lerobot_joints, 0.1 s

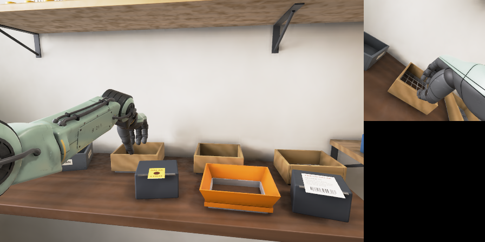R joints 0 5 95 17 -41 -19, 692 60 105, 40 9 -91, 89 19 41, 30, tips 19 32 149, 27 81 150, 5 81 150, -16 81 145. Torso joints 729. Base. Camera -25 -313 332, 95 26 -18, 26 -96 0
{"j1.pos": 0.4, "j2.pos": 5.0, "j3.pos": 95.1, "j4.pos": 17.2, "j5.pos": -40.9, "j6.pos": -19.2, "grip.pos": 26, "thumb_x.pos": 19.5, "thumb_y.pos": 31.7, "thumb_z.pos": 148.6, "index_x.pos": 27.1, "index_y.pos": 80.5, "index_z.pos": 149.9, "middle_x.pos": 5.3, "middle_y.pos": 80.8, "middle_z.pos": 150.1, "ring_x.pos": -16.1, "ring_y.pos": 81.2, "ring_z.pos": 145.4, "t1.pos": 729.0, "forward.pos": 0.0, "left.pos": 0.0, "turn_left.pos": 0.0}

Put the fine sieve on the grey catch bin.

{"j1.pos": 0.4, "j2.pos": 4.9, "j3.pos": 93.3, "j4.pos": 17.9, "j5.pos": -39.2, "j6.pos": -20.1, "grip.pos": 26, "thumb_x.pos": 19.5, "thumb_y.pos": 31.9, "thumb_z.pos": 148.8, "index_x.pos": 27.0, "index_y.pos": 79.6, "index_z.pos": 149.9, "middle_x.pos": 5.3, "middle_y.pos": 79.9, "middle_z.pos": 150.2, "ring_x.pos": -16.1, "ring_y.pos": 80.2, "ring_z.pos": 145.4, "t1.pos": 729.0, "forward.pos": 0.0, "left.pos": 0.0, "turn_left.pos": 0.0}
